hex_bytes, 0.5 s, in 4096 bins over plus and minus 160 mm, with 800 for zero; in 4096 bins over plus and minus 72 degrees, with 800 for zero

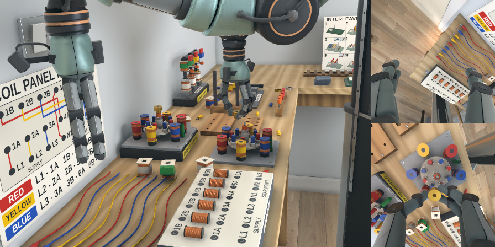R 122 357 1120, 1 100 -2, 75 -2 -67, 17, tips 0 -17 145, 12 17 147, -12 17 146. L -162 207 581, 0 100 0, -34 0 94, 126, tips 0 75 145, 12 -74 147, -12 -74 147. Base. Camera 1288, -2 32 95, 100 5 0

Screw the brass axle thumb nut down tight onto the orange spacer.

9028648747FE800788FBF8007F080C800800800800800800804800803800800800000800800800800800800800800800800800800
